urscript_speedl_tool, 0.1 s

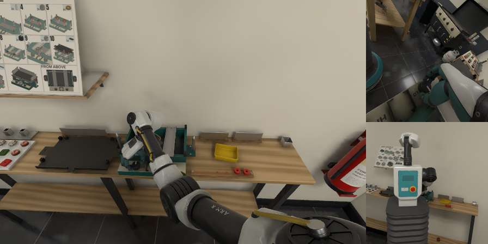R -202 609 419, 2 100 -2, -86 0 -50, 31, tips 15 24 124, 24 70 126, 6 70 126, -10 40 66, -22 39 60. Base. Head -28 40. Camera 662, 0 65 76, 100 -1 0

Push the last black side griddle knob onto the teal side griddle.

speedl(in_tool([0.000, 0.000, 0.000, 0.00, 0.00, 0.00]), a=5)
rq_move(221)
set_thumb([0.012, 0.084, -0.042])
set_index([0.001, -0.039, -0.021])
set_middle([0.000, -0.040, -0.024])
set_ring([0.000, 0.000, 0.000])
set_little([0.000, 0.000, 0.000])
set_base([0.000, 0.000, 0.00])
set_head([0.00, 0.00])
